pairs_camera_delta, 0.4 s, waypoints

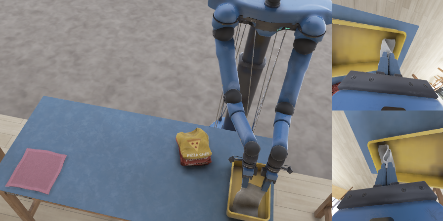R 407 384 1674, -5 89 46, 21 -44 87, 6. L 505 398 1656, -16 86 47, -18 45 -88, 7. Base. Camera 1691, 1 -64 -77

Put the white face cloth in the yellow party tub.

R: position x=+15 y=-7 z=+133 rotation rx=+10.4 ry=+1.9 rz=-1.7 grip=-2 | L: position x=+15 y=-4 z=+137 rotation rx=+10.3 ry=+2.1 rz=-1.2 grip=-2 | base forward=+0 left=+0 turn_left=+0.0
